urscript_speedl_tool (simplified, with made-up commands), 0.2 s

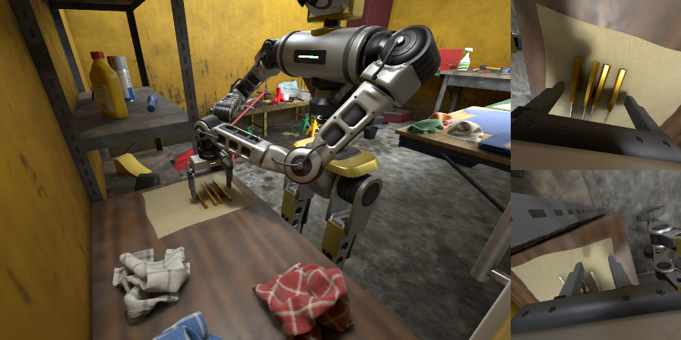R -151 411 810, -17 98 -11, 91 20 38, 45. L -149 412 666, -6 100 6, -87 -3 -50, 110. Base. Camera 1269, -1 46 89, 100 2 0

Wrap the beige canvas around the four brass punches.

right: speedl(in_tool([0.000, 0.000, 0.000, 0.00, 0.00, 0.00]), a=5)
right: rq_move(151)
left: speedl(in_tool([-0.007, -0.004, 0.022, 0.06, -0.01, 0.00]), a=5)
left: rq_move(0)
set_base([0.000, 0.000, 0.00])
